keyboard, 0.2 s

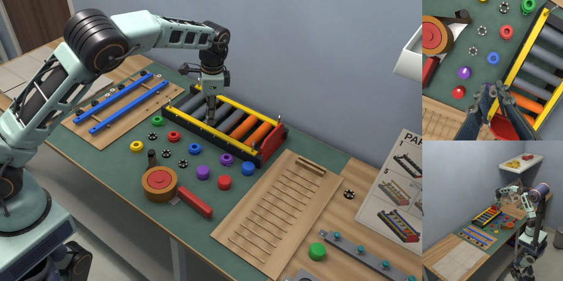R 14 749 865, -1 100 3, -7 -3 100, 16. Base. Camera 924, 2 70 71, 100 -2 0

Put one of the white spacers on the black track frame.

> d45 f3 s14 x16
